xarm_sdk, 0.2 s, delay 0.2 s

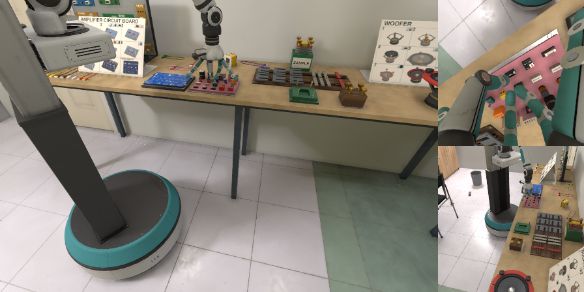R 560 -133 849, 0 0 -100, 79 61 0, 14, tips 0 -18 145, 113 -37 129, 8 10 145, -8 10 145, -113 -37 129. Base. Camera -81 -889 1239, 52 58 -63, 74 -67 -1
arm.set_servo_cartesian([559.7, -133.3, 848.7, -179.8, 0.1, 127.8])
arm.set_gripper_position(73)
arm.move_thumb(0.0, -17.5, 145.4)
arm.move_index(113.0, -36.9, 129.0)
arm.move_middle(8.5, 10.4, 145.1)
arm.move_ring(-8.5, 10.4, 145.1)
arm.move_little(-113.0, -36.9, 129.0)
base.move(0.0, 0.0, 0.0)

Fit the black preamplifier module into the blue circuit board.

arm.set_servo_cartesian([559.3, -133.8, 838.8, -179.7, 0.1, 124.5])
arm.set_gripper_position(38)
arm.move_thumb(0.0, -16.7, 146.4)
arm.move_index(112.5, -36.6, 129.4)
arm.move_middle(9.5, 13.2, 146.0)
arm.move_ring(-9.5, 13.2, 146.0)
arm.move_little(-112.5, -36.6, 129.4)
